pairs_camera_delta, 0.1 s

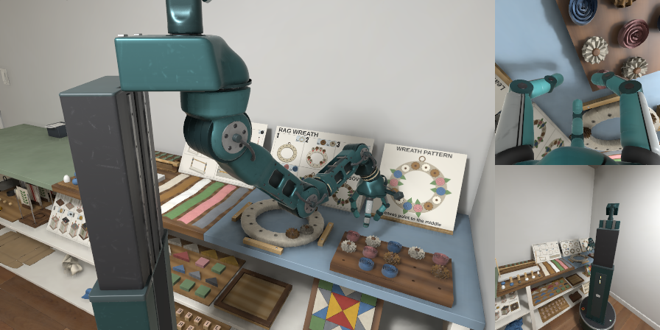R 398 177 1127, 0 92 38, -99 6 -16, 52, tips 0 -34 152, 30 17 153, -30 17 153. Base. Camera 1535, 0 -93 -38

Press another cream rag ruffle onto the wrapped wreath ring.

position x=+43 y=+17 z=-37 rotation rx=+0.0 ry=+1.4 rz=+0.6 grip=+1 thumb thumb_x=+0 thumb_y=+0 thumb_z=+0 index index_x=+0 index_y=+0 index_z=+0 middle middle_x=-1 middle_y=+0 middle_z=+0 | base forward=+0 left=+0 turn_left=+0.0
